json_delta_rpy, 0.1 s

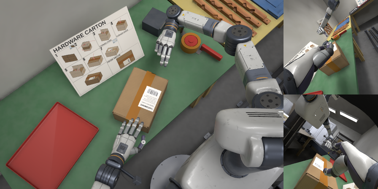R 506 -226 1024, -36 61 -71, -36 61 71, 61, tips 15 9 124, 24 84 125, 7 85 125, -10 40 66, -21 39 60. L 339 119 966, 16 -34 -93, -39 84 -38, 33, tips 55 -92 66, 27 -134 107, 4 -145 110, -17 -132 108, -41 -114 95. Base. Camera 148 233 2030, 28 -25 -93, -67 -74 0

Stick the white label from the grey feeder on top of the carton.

{"done": true}
